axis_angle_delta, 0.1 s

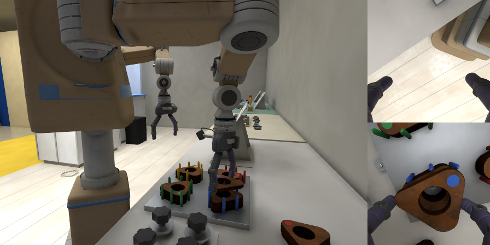R 344 -245 90, 0 0 -100, 83 56 0, 87, tips 0 -52 147, 0 51 147. L 277 184 136, 0 0 -100, -92 -40 0, 102, tips 0 60 146, 0 -59 147. Base. Camera 66 -734 352, 31 94 -17, 95 -31 0

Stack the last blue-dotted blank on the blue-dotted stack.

right position: 0.0 -0.1 0.1; rotation: 0.96 0.09 0.27 0.2; gripper: 7.2; thumb: 0.0 2.0 -0.1; index: 0.0 -2.9 -0.3
left thumb: 0.0 0.0 0.0; index: 0.0 -0.1 0.0
base: 0.0 0.0 0.0
